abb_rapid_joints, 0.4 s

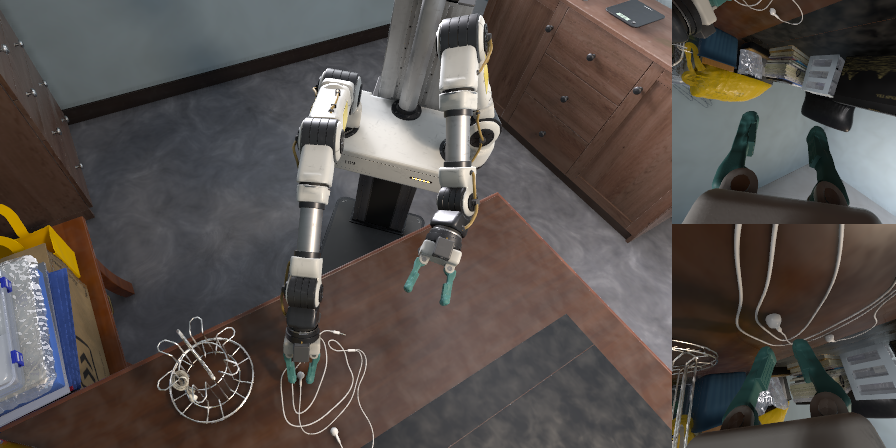R joints -5 67 7 56 0 18 -10, 720 -70 44, 62 17 -77, -26 97 1, 20. L joints -70 25 -70 128 -20 -33 38, 558 127 248, 94 -10 -31, 11 99 0, 54. Torso joints 568. Camera 940 8 948, -56 -10 -82, -26 96 6
T_ROB_R: MoveAbsJ [-4.5,66.9,7.1,56.0,0.0,17.6,-9.7], vmax, fine, tool0;
T_ROB_R: g_MoveTo 19.9;
T_ROB_L: MoveAbsJ [-70.0,24.7,-70.0,128.2,-19.9,-33.5,37.8], vmax, fine, tool0;
T_ROB_L: g_MoveTo 54.2;
Set_torso [568.4];

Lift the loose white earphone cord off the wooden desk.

T_ROB_R: MoveAbsJ [-5.8,79.0,7.3,37.7,-0.3,23.8,-10.3], vmax, fine, tool0;
T_ROB_L: MoveAbsJ [-70.1,24.6,-70.1,128.2,-19.8,-33.5,37.7], vmax, fine, tool0;
